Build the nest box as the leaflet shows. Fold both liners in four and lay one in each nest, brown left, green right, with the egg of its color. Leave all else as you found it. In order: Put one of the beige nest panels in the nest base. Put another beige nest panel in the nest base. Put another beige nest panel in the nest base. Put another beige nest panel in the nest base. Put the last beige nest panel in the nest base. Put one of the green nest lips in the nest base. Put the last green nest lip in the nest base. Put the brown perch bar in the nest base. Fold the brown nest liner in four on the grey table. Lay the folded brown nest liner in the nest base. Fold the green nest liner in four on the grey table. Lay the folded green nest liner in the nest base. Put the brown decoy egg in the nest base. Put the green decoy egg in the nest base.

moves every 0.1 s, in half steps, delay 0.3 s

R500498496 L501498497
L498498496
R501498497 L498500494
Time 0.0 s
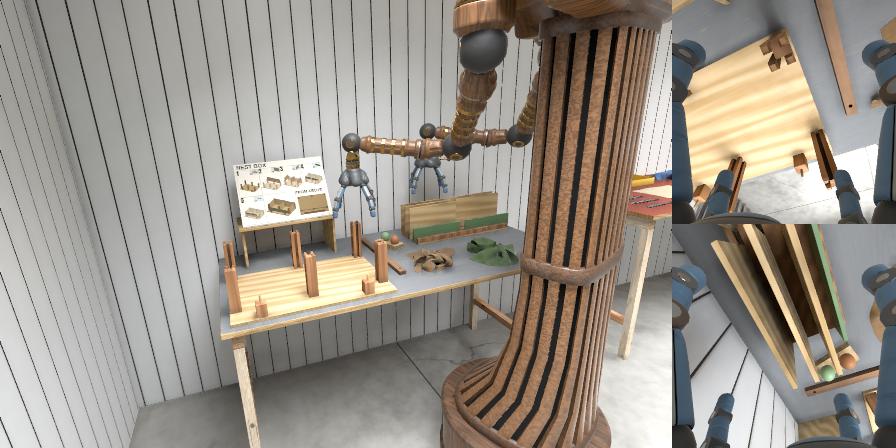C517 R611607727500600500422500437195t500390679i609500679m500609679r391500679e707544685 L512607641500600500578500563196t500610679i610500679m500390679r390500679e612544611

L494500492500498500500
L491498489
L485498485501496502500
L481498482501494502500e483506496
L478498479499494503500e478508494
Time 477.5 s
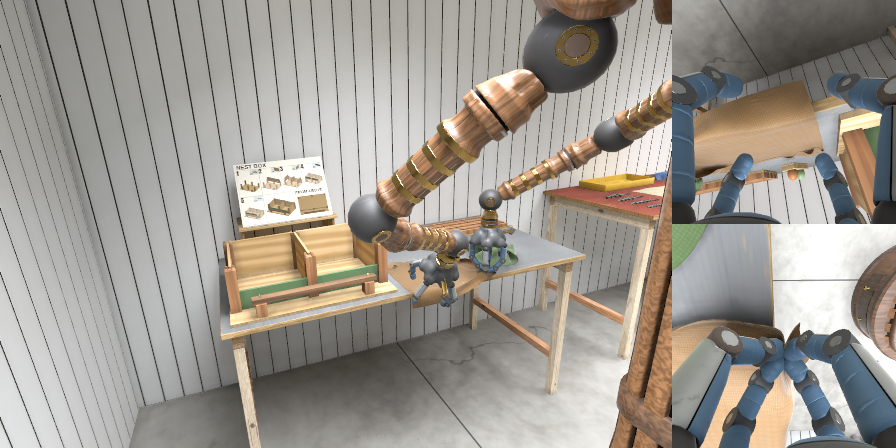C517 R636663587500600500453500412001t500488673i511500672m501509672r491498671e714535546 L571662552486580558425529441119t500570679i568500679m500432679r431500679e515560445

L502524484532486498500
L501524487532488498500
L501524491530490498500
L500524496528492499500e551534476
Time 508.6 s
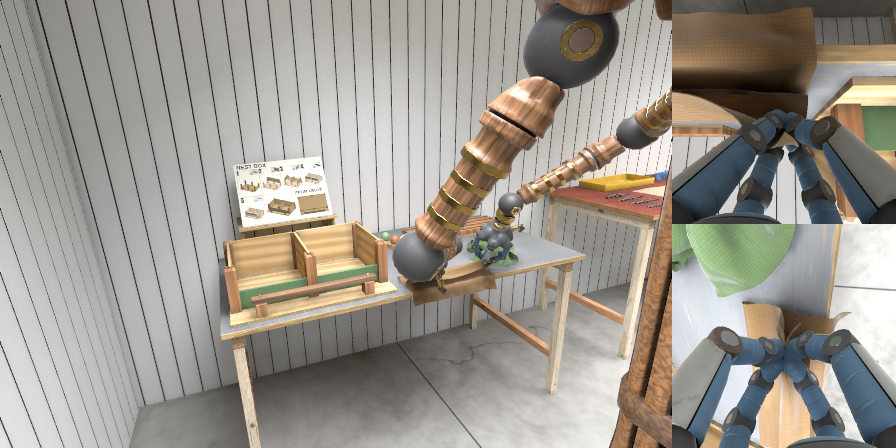C517 R639658597488590541451530418001t500488673i511500672m500509672r491498671e730535543 L566657574478565573446554435000t500510681i510502684m499490684r488498683e539581432

R505512485 L506512482505500502500
R504512483 L506512482505500502500
R504510483 L504512483504500500500
R506510482 L502512484504500500500
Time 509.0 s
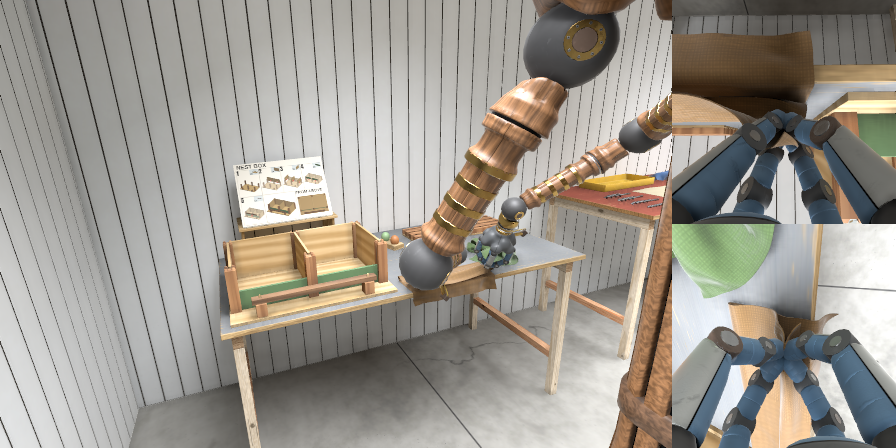C517 R640660594488591541451530418001t500488673i511500672m500509672r491498671e731537542 L566660571477563575445555437000t500510681i510502684m499490684r488498683e541583429

R504512483 L506514482
R505512485 L504512483503500503500
R505510487 L503510486505498502500
R503508488 L503508488
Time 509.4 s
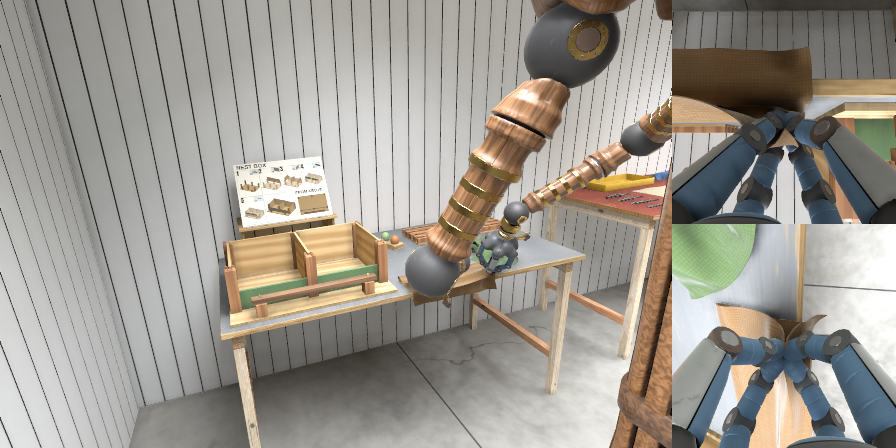C517 R641663591488591541450530418001t500488673i511500672m500509672r491498671e732539540 L567663568477560577444557439000t500510681i510502684m499490684r488498683e543585425

R502504490 L503504492
L502502495
hold
hold
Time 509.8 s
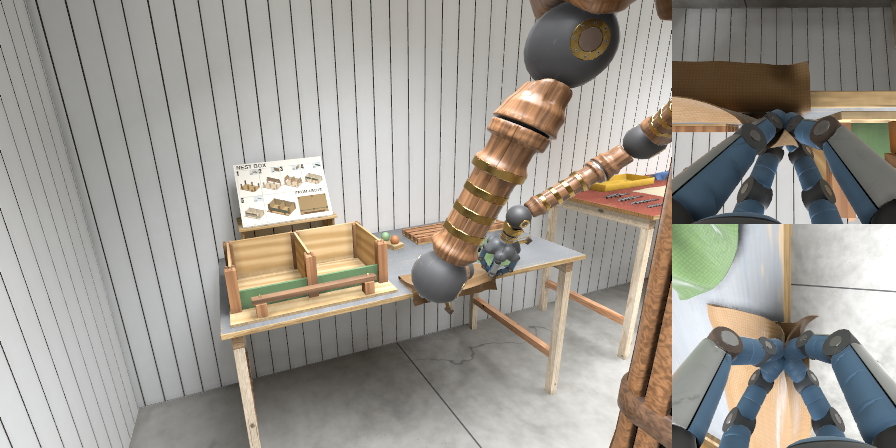C517 R642666588488591541451530418001t500488673i511500672m500509672r491498671e733541539 L568666565476558578444558440000t500510681i510502684m499490684r488498683e545586422

hold
hold
hold
hold
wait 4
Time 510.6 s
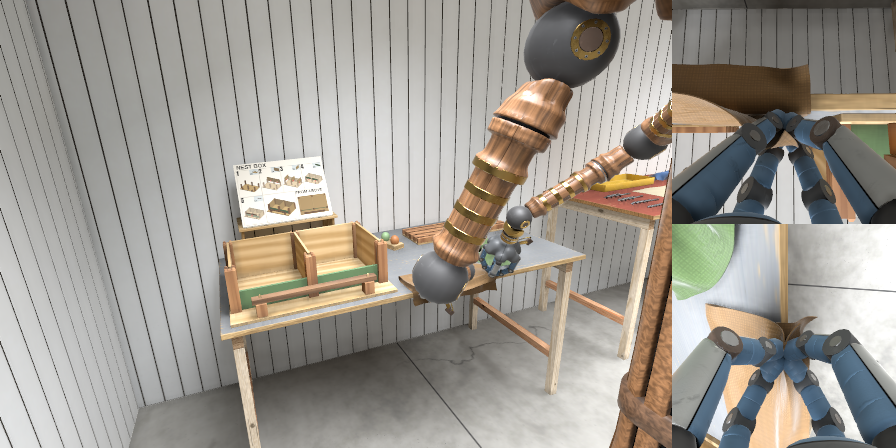C517 R642666588488591541451530418001t500488673i511500672m500509672r491498671e733541539 L568666565476558578444558440000t500510681i510502684m499490684r488498683e546586421

R500500500 L500498500
R499500503 L499498503
R498498505 L498498505
R499498509 L497498508
R499498509 L497496508
R499500507 L497496508502502499500
R499500507 L496498506
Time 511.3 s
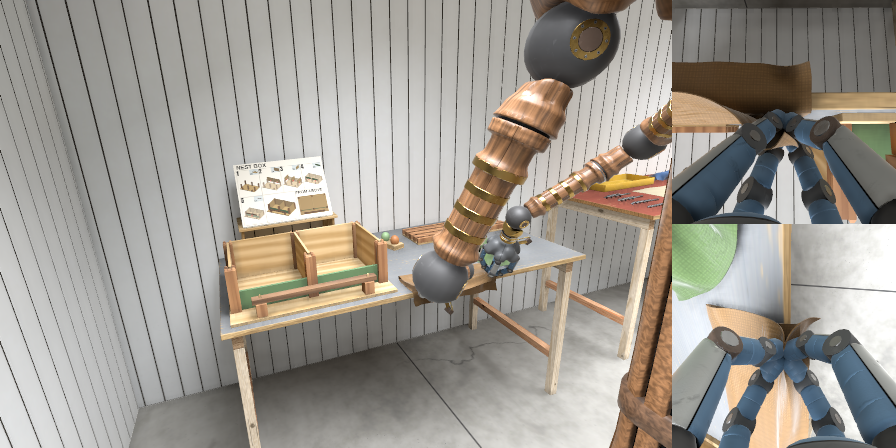C517 R642666589488591541451530418001t500488673i511500672m500509672r491498671e732541539 L568666566476558578444558440000t500510681i510502684m499490684r488498683e546586422

hold
R500498500 L500498500
hold
hold
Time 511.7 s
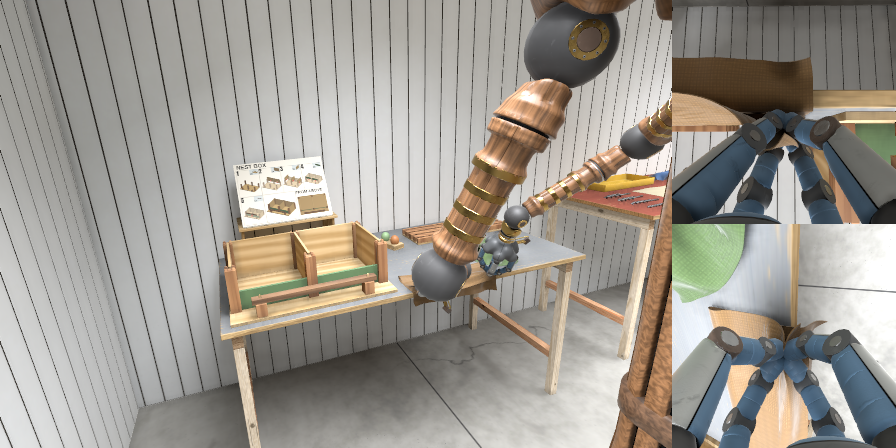C517 R641667591488591541451530418001t500488673i511501672m500509672r491498671e731541539 L567666568477557579444558441000t500510681i510502684m499490684r488498683e546586423

hold
L499498498
Rt500517489i475499481m500475481r524502482
Rt500504496i490499492m500491493r508502493
Rt500487503i512499503m500513504r486502504
Rt500480505i521499506m500523507r477501507
Rt500480506i523500507m500523507r475501508
Rt500490503i514500504m500514504r486500504
Rt500498501i504500502m500505502r495500502
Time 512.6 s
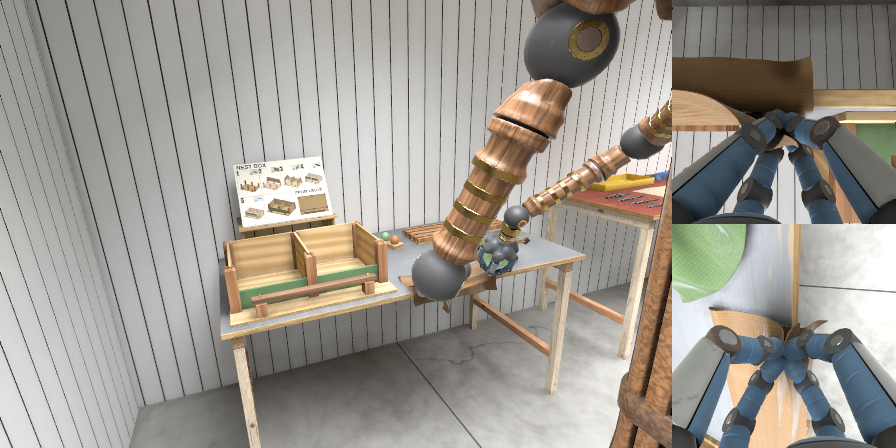C517 R641667591488591541451530418007t500485674i513500672m500511672r489499671e731541539 L567666568477557579444558441000t500510681i510502684m499490684r488498683e546586424

Rm500501500
Ri499500500r501500500
hold
hold
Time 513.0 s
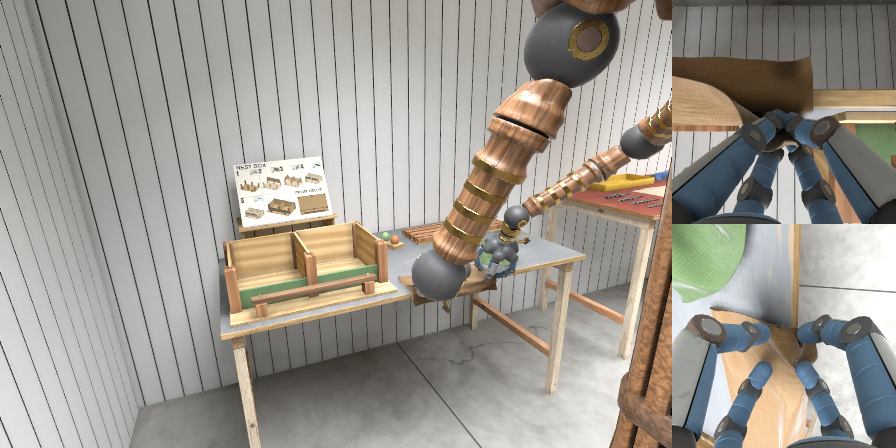C517 R641667591488591541451530418046t500467679i533500679m500533679r467500679e731541539 L567666568477557579444558441000t500510681i510502684m499490684r488498683e546586424

hold
hold
hold
hold
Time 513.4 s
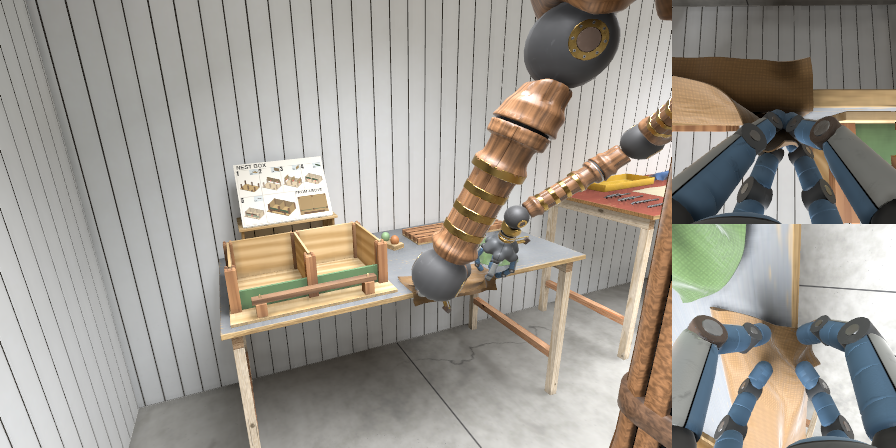C517 R641667591488591541451530418045t500467679i532500679m500533679r468500679e731541539 L567666568477557579444558441000t500510681i510502684m499490684r488498683e546586424

hold
R499496498t500499500i502500500m500501500r498500500
R501494497t500493500i507500500m500507500r493500500
R502488495t500488500i513500500m500512500r487500500
R503484492502500499500t500484500i517500500m500516500r484500500
R502480490504500500500t500483500i518500500m500518500r482500500
R503476488t500483500i518500500m500519500r482500500
R505478485505500502500t500483500i518500500m500519500r482500500
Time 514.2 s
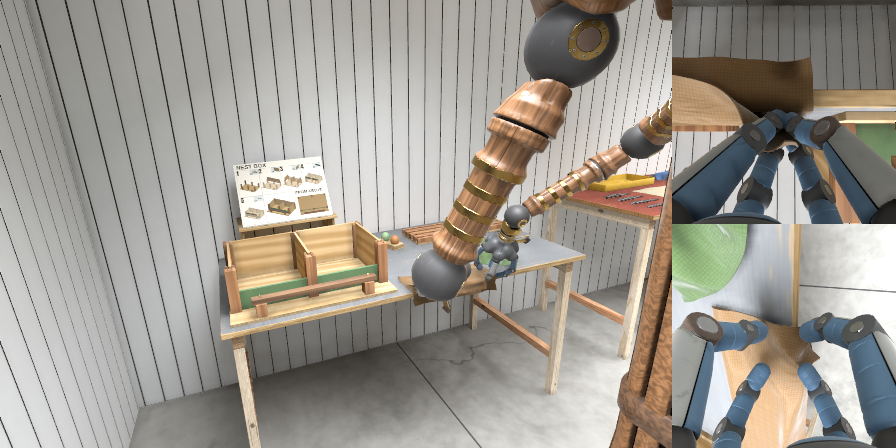C517 R641665591488590541451530418058t500461679i538500679m500538678r461500679e732540539 L567666568477557579444558441000t500510681i510502684m499490684r488498683e546586424

R506482482507500501500t500483500i518500500m500518500r482500500
R505488476512500503500
R505494472515500505500
R505500465518500506500
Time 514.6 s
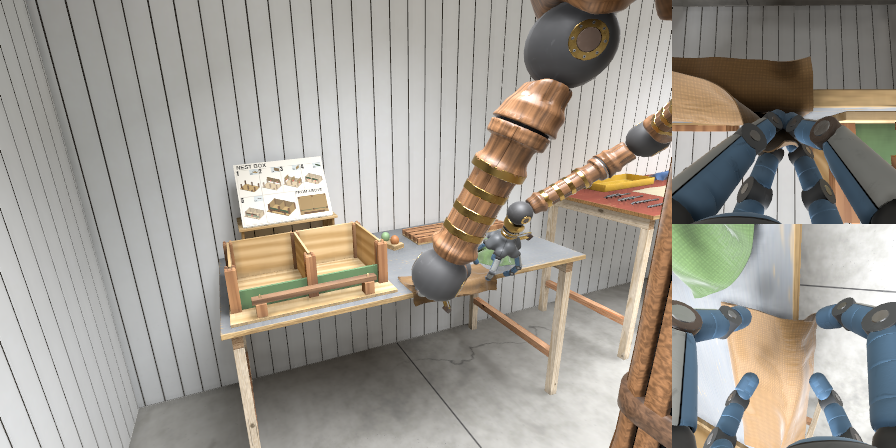C517 R642661589487589543450532419102t500439679i560500679m500561679r440500679e736539539 L567666568477557579444558441000t500510681i510502684m499490684r488498683e546586424

R507504465522500506500
R506504463522500506500
R504504464522500506500
R503508466523500508500
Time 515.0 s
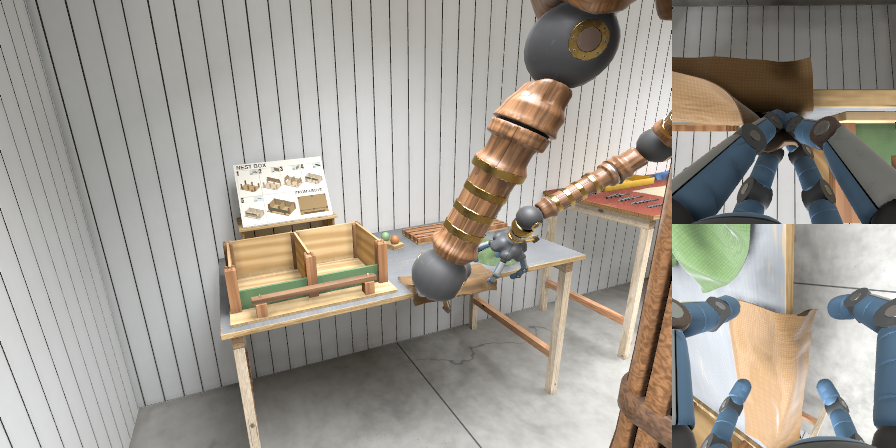C517 R643659584484584552449539423125t500427679i572500679m500572679r428500679e741544534 L567666568477557579444558441000t500510681i510502684m499490684r488498683e546586424

R504514468523500508500e506542458
R502518473525500507500e497544458
R501524476527500508500e492550456
R499530477527500508500e487552453
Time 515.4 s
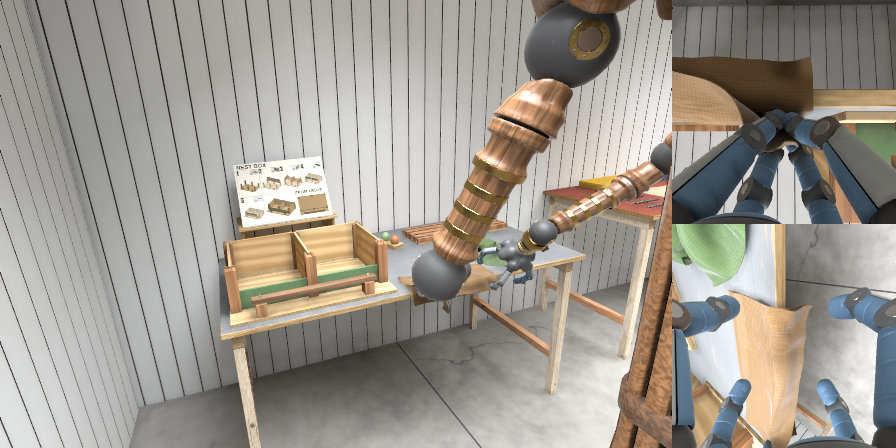C517 R644661576480572567447549431125t500427679i573500679m500572679r427500679e746556522 L567666568477557579444558441000t500510681i510502684m499490684r488498683e546586424

R498530479527500508500
R497528482525500507500
R496528484523500508500
R495530489520500507500
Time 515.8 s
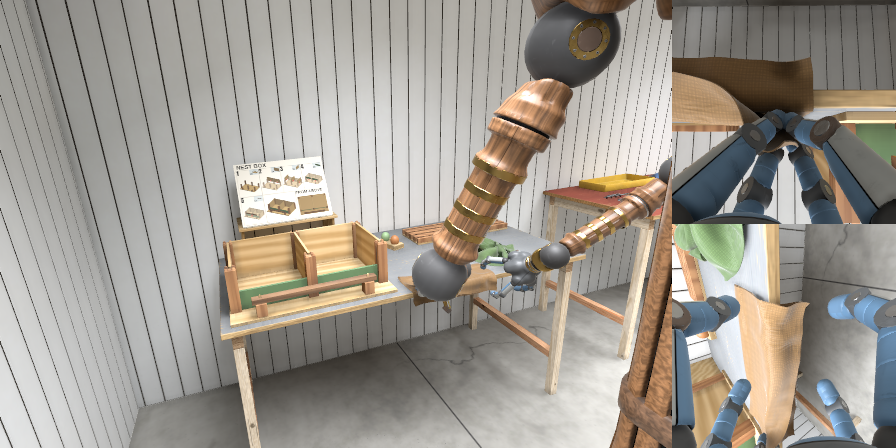C517 R644666572476556579444559442125t500427679i573500679m500572679r427500679e744566512 L567666568477557579444558441000t500510681i510502684m499490684r488498683e546586424

R493528494517500504500
R492526497514500503500
R493526499512500503500
R494522500510500504500
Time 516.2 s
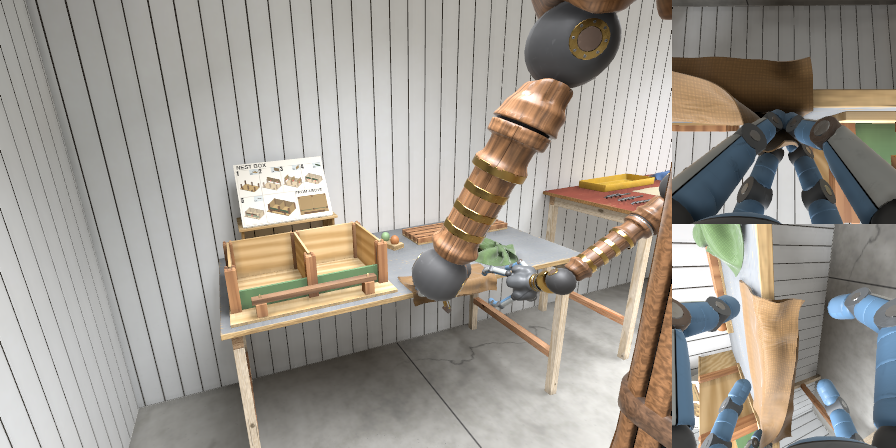C517 R643671569474543587441564451125t500427679i573500679m500572679r427500679e740572507 L567666568477557579444558441000t500510681i510502684m499490684r488498683e546586424

R494518502508502503500
R496510500505502502500
R499504498503500501500
hold
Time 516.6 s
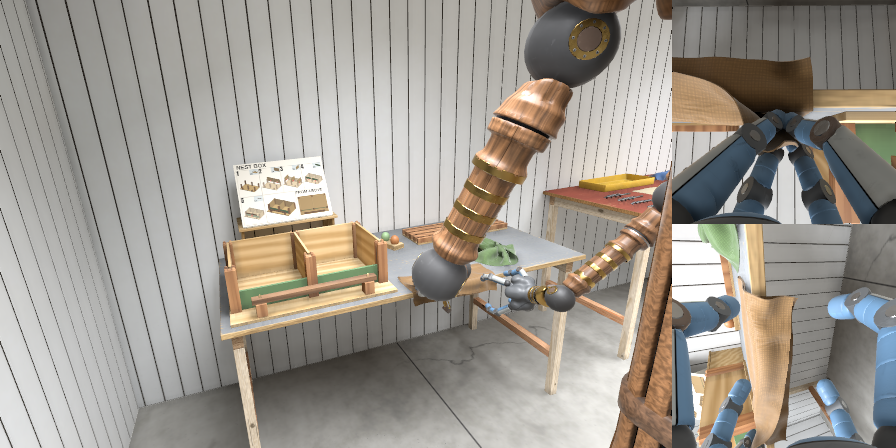C517 R641677570473533590439567457125t500427679i573500679m500572679r427500679e732578502 L567666568477557579444558441000t500510681i510502684m499490684r488498683e546586424

hold
hold
hold
R498498501
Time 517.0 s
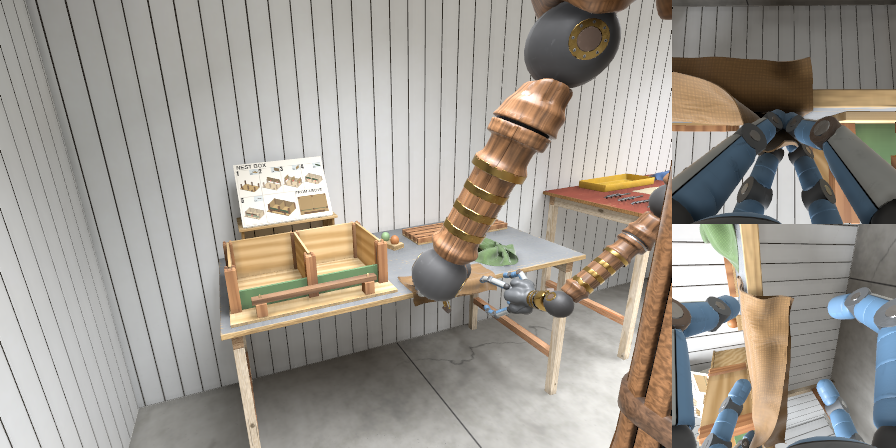C517 R641679570473531591438567459125t500427679i573500679m500572679r427500679e729579501 L567666568477557579444558441000t500510681i510502684m499490684r488498683e546586424

R497498503
R493498505
R494498507
R494498507
R494498507
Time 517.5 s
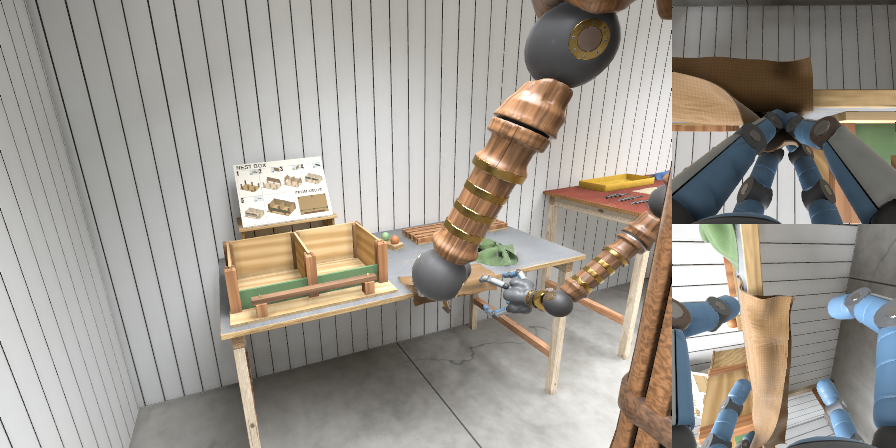C517 R640679571473531591438567459125t500427679i573500679m500572679r427500679e729579501 L567666568477557579444558441000t500510681i510502684m499490684r488498683e546586424

R494498507
R494498507
R492498508
R492498508
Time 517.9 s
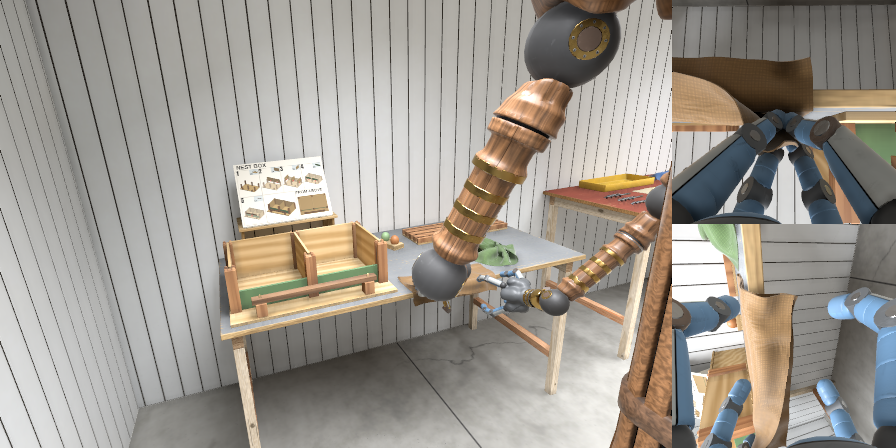C517 R638679573473531591438567459125t500427679i573500679m500572679r427500679e727579501 L567666568477557579444558441000t500510681i510502684m499490684r488498683e546586424

R494498507
R495498509
R495496509
R495496509
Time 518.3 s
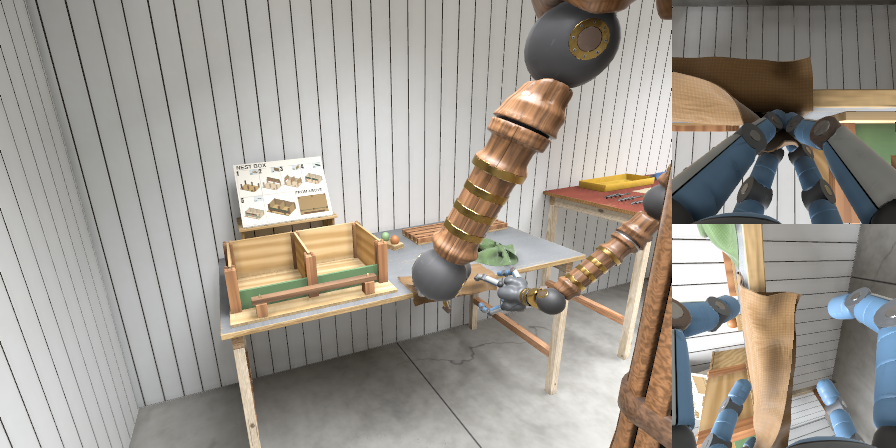C517 R637678574473531591438567459125t500427679i573500679m500572679r427500679e726579502 L567666568477557579444558441000t500510681i510502684m499490684r488498683e546586424

R495498509
R495498509
R495498509
R497498508
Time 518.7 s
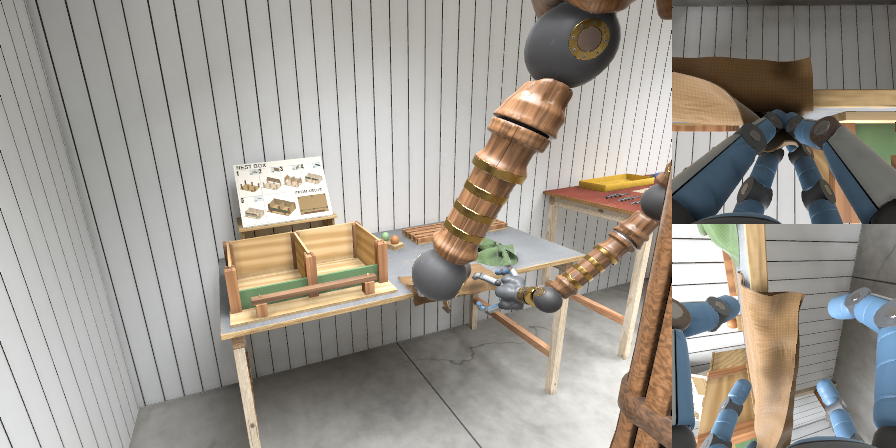C517 R636678577473531591438567459125t500427679i573500679m500572679r427500679e725579502 L567666568477557579444558441000t500510681i510502684m499490684r488498683e546586424

R497498508
R497498508
R498498510
R498498510
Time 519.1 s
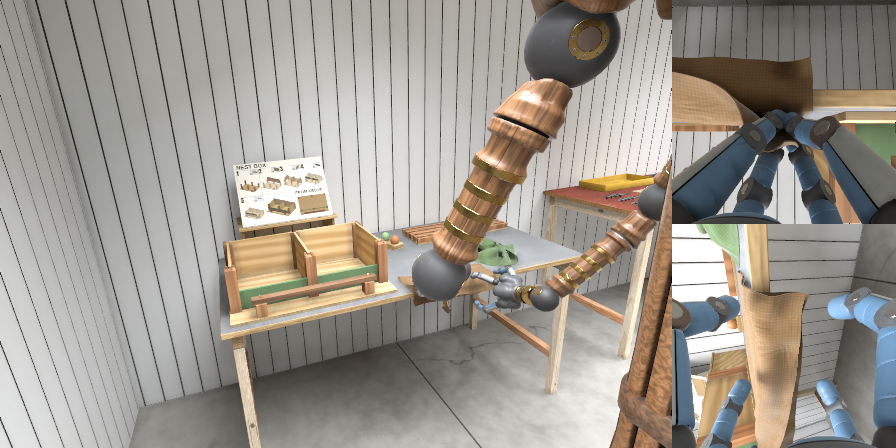C517 R635678579473531591438567459125t500427679i573500679m500572679r427500679e723579503 L567666568477557579444558441000t500510681i510502684m499490684r488498683e546586424

R498498510
R498498510
R498498510
R497498508
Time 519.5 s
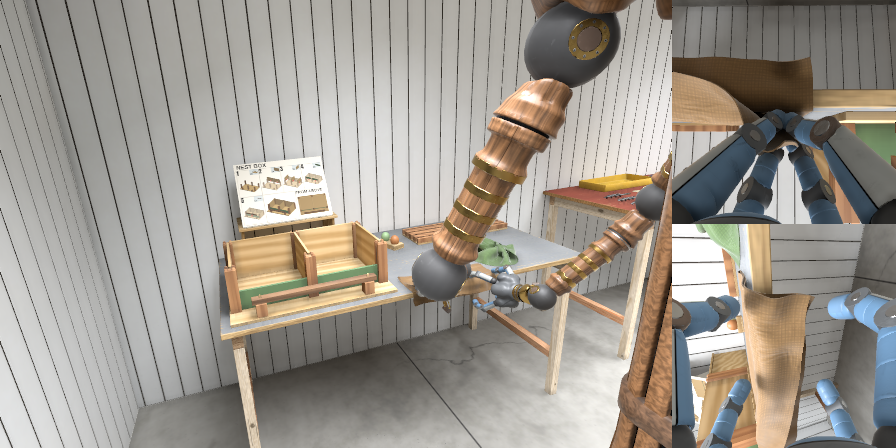C517 R634678581473531591438567459125t500427679i573500679m500572679r427500679e722579504 L567666568477557579444558441000t500510681i510502684m499490684r488498683e546586424

R497498508
R498498510
R498498510
R498498510
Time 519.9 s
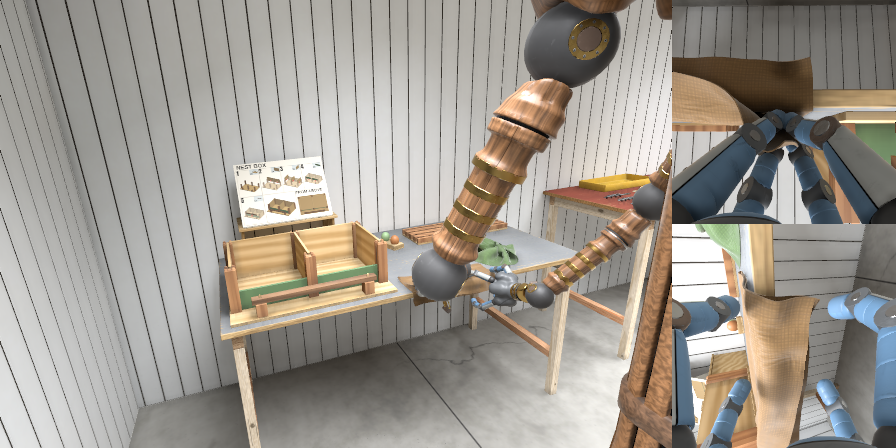C517 R633678584473531591438567459125t500427679i573500679m500572679r427500679e720579504 L567666568477557579444558441000t500510681i510502684m499490684r488498683e546586424

R498498510
R497496508
R497498508
R499498509
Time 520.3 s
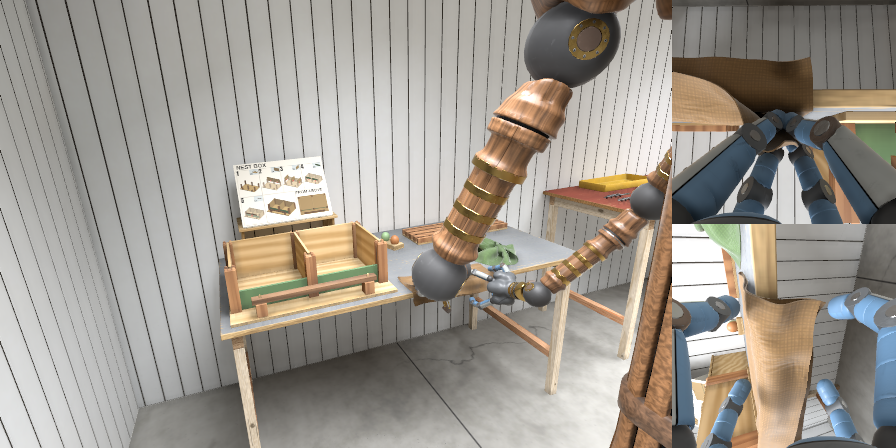C517 R632678587473531591438567459125t500427679i573500679m500572679r427500679e719579505 L567666568477557579444558441000t500510681i510502684m499490684r488498683e546586424

R499498509
R498498510
R498498510
R498498510
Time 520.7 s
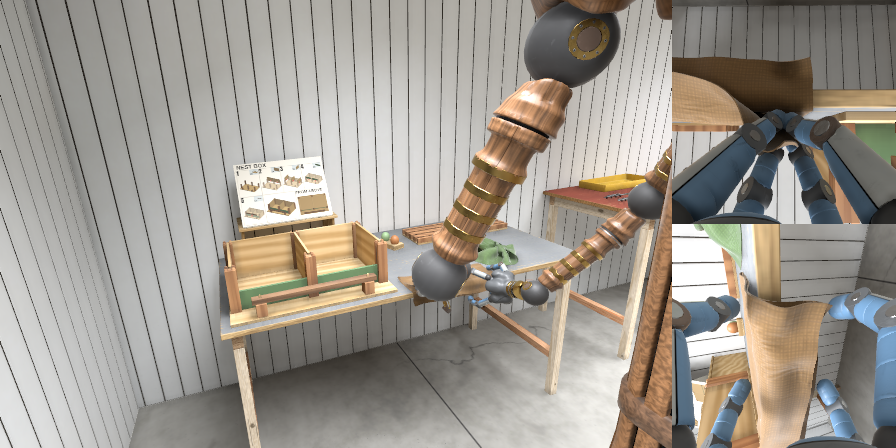C517 R632678588473531591438567459125t500427679i573500679m500572679r427500679e718578506 L567666568477557579444558441000t500510681i510502684m499490684r488498683e546586424

R497498508
R500498504
R501498502
hold
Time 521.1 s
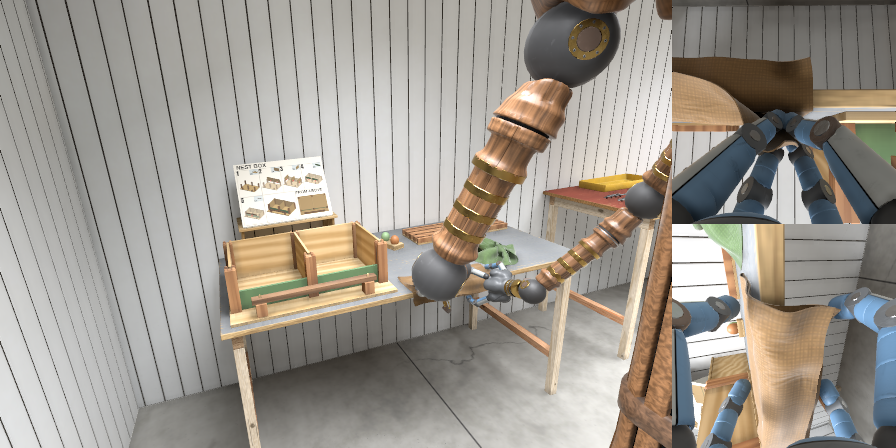C517 R631678591473531591438567459125t500427679i573500679m500572679r427500679e716578506 L567666568477557579444558441000t500510681i510502684m499490684r488498683e546586424

hold
R501496497t500502500i498500500m500498500r502500500
R503496497t500508500i492500500m500495500r505500500
R505494496t500510500i495500500
R507494495t500505500i495500500m500495500r505500500
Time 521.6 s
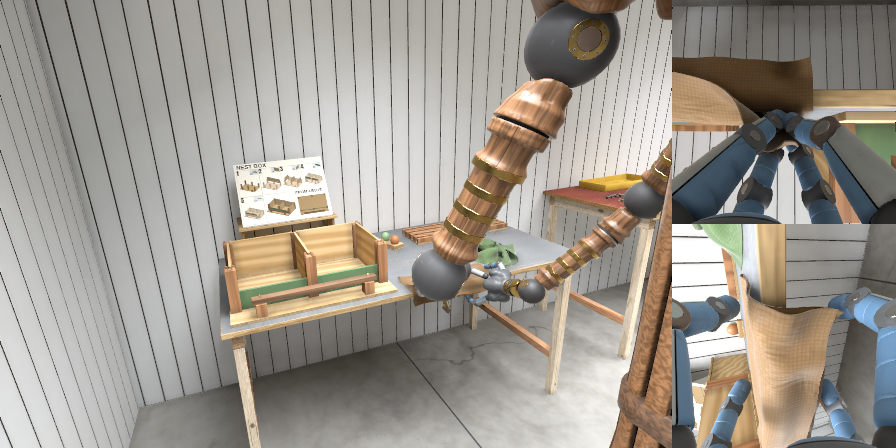C517 R631678592473531591438567459125t500427679i573500679m500572679r427500679e716578507 L567666568477557579444558441000t500510681i510502684m499490684r488498683e546586424

R507494495t500503499i495500500m500495500r505500500
R507492495m500495500r505500500
R507492495t500505499i495500499m500495499r505500499
R507494495t500512498i486500497m500486498r514500498
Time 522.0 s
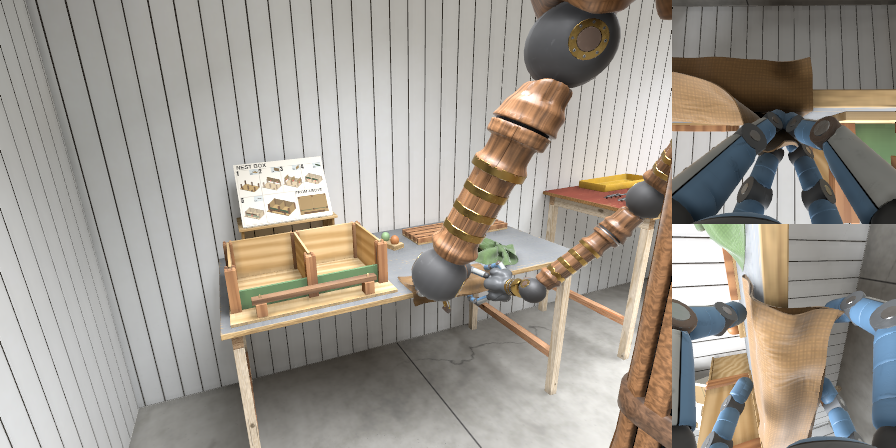C517 R632678591473531591438567459112t500436679i567500679m500568679r432500679e717578507 L567666568477557579444558441000t500510681i510502684m499490684r488498683e546586424

R507494495t500504500i496500500m500496500r504500500
R506494493t500505501i494500501m500494501r506500501
R507494491r503500501
R507494491t500504501i496500501m500496501
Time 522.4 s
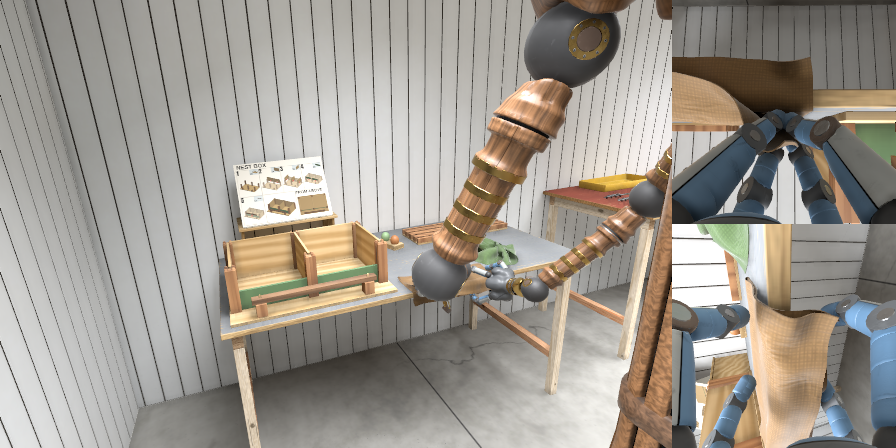C517 R633677590473531591438567459098t500442678i559500678m500560678r440500678e720577507 L567666568477557579444558441000t500510681i510502684m499490684r488498683e546586424

R508494492t500505500i495500500m500496500r505500500
R507496491m500495500r505500500
R509496490t500509498i487500497m500487497r512500497
R509496490t500519494i472500490m500473491r527500491
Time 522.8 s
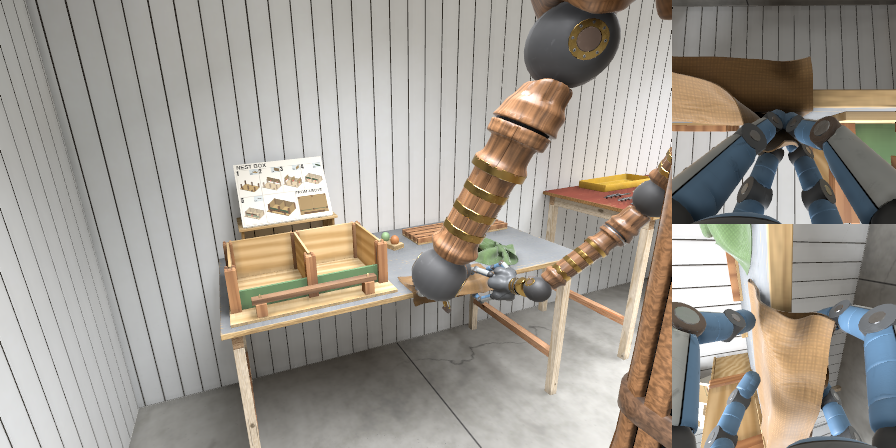C517 R634675589473531591438567459087t500447679i554500679m500554679r446500679e722577507 L567666568477557579444558441000t500510681i510502684m499490684r488498683e546586424

R507494491t500502500i497500500m500497500r503500500
R507494491t500496502r494500503
R507496491t500498503i506500505m500505505r494500505
R508496492t500509501i493500502m500493502r506500502
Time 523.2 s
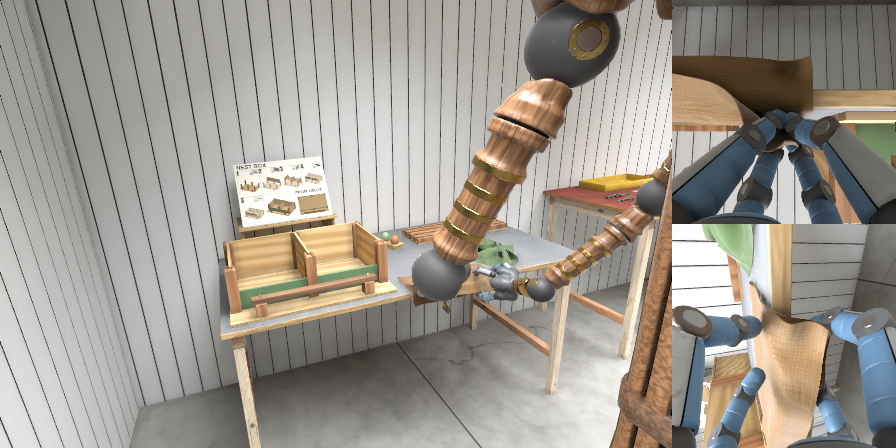C517 R636675587473531591438567459061t500459677i539500676m500540676r460500675e724577506 L567666568477557579444558441000t500510681i510502684m499490684r488498683e546586424

R506496493t500511501i490500501m500490501r511500501
R505498496t500505498i492500497m500491497r509500497
R505498496t500517492i474500488m500474488r526500488
R506496493t500501500i499500500m500499500r501500500
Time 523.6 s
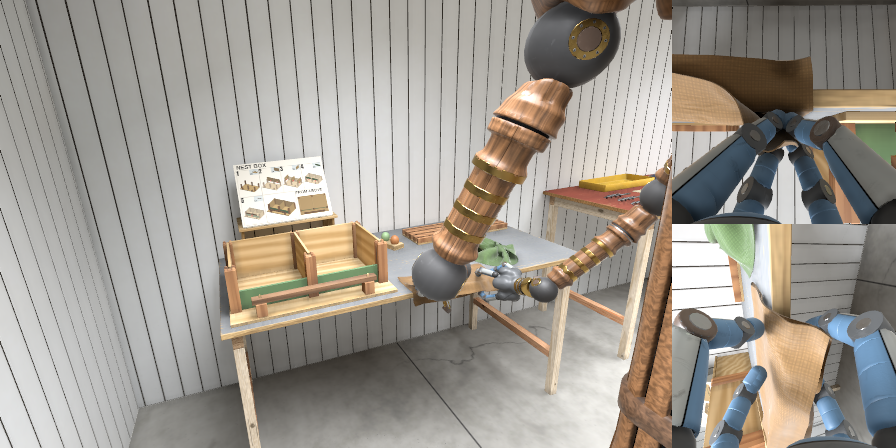C517 R637674585473531591438567459060t500461679i540500679m500540679r459500679e727577506 L567666568477557579444558441000t500510681i510502684m499490684r488498683e546586424

R506496493t500509497i489500495m500489495r511500495
R507498495t500515492i480500488m500480488r521500488
R507498495t500520489i473500484m500473484r527500484
R506496493t500509496i487500494m500487494r513500494
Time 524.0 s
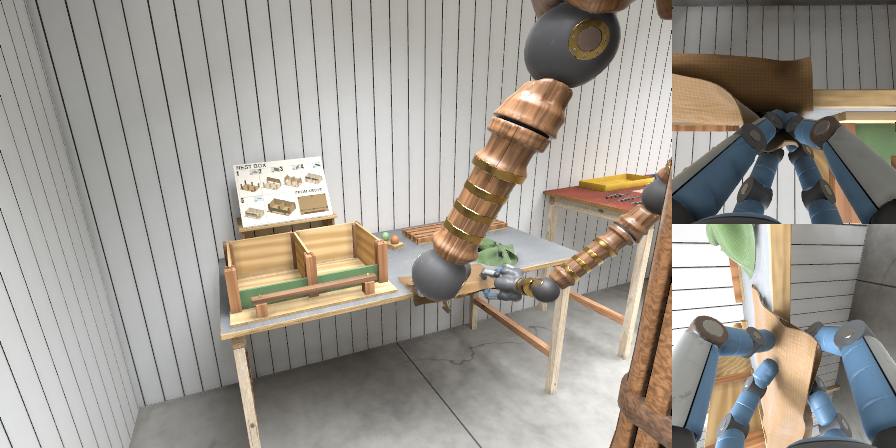C517 R638674584473531591438567459027t500475675i521500673m500522673r478500673e728576506 L567666568477557579444558441000t500510681i510502684m499490684r488498683e546586424

R504496494t500500502i499499502m497498501r502502501
R505496496t500497503i504500504m498503503r497503503
R507496495t500496504i506500505m498505504r495502504
R507498495t500496503i507500505m499506504r494502504
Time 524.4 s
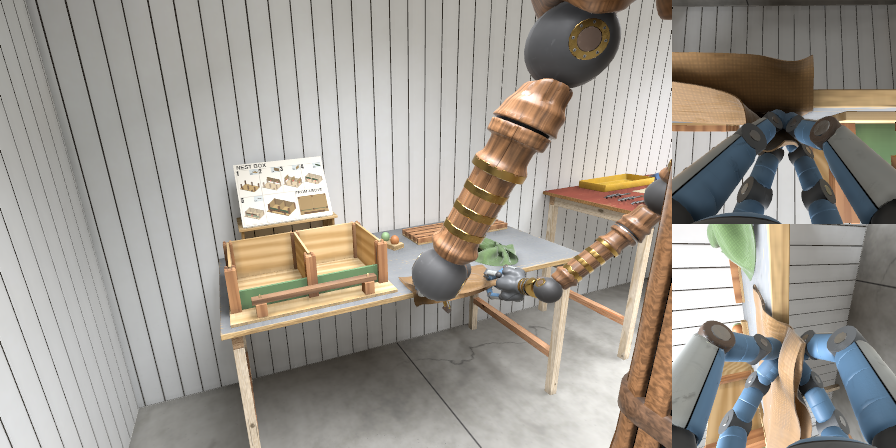C517 R639674583473531591438567459008t500484671i511500668m502512669r488497669e729576506 L567666568477557579444558441000t500510681i510502684m499490684r488498683e546586424

R506498493t500488505i516500507m499515507r485501507
R506496493t500489503i515500505m500514505r485500505
Rt500492502
hold
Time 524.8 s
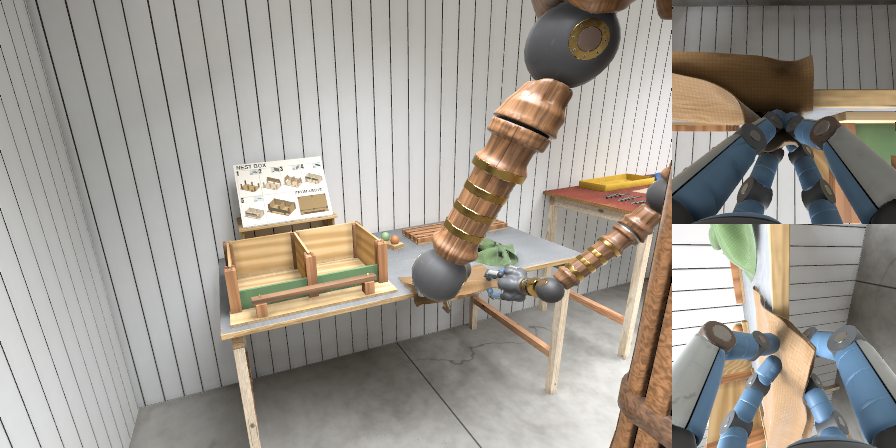C517 R641673583473531591438567459018t500480675i516500674m500517674r483500673e730576505 L567666568477557579444558441000t500510681i510502684m499490684r488498683e546586424

Rr498500501
hold
hold
hold
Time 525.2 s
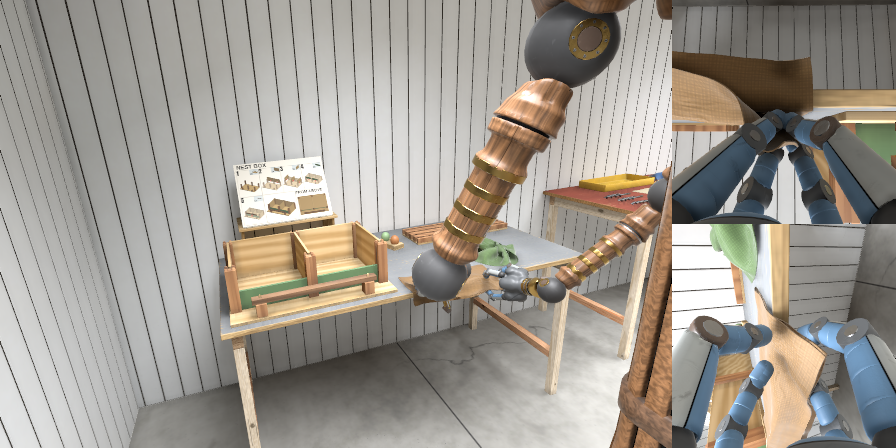C517 R641673582473531591438567459042t500469679i531500679m500531679r469500678e731576505 L567666568477557579444558441000t500510681i510502684m499490684r488498683e546586424

hold
hold
hold
hold
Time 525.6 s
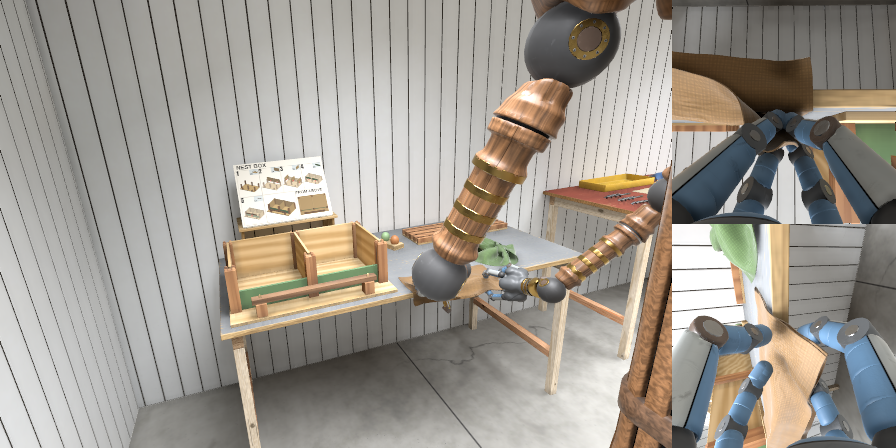C517 R641673582473531591438567459042t500469679i531500679m500531679r468500679e731576505 L567666568477557579444558441000t500510681i510502684m499490684r488498683e546586424

hold
hold
hold
hold
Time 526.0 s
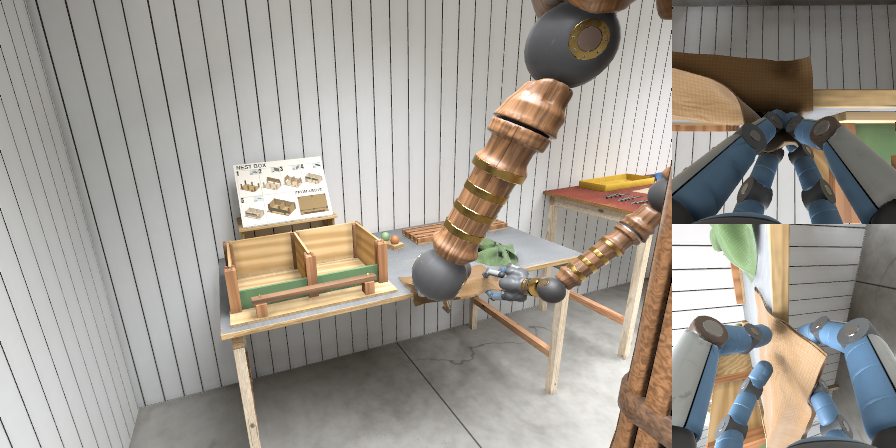C517 R641673582473531591438567459042t500469679i531500679m500531679r468500679e731576505 L567666568477557579444558441000t500510681i510502684m499490684r488498683e546586424

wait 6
R503498497
R505498496
R505498496
R506498493
R507498491
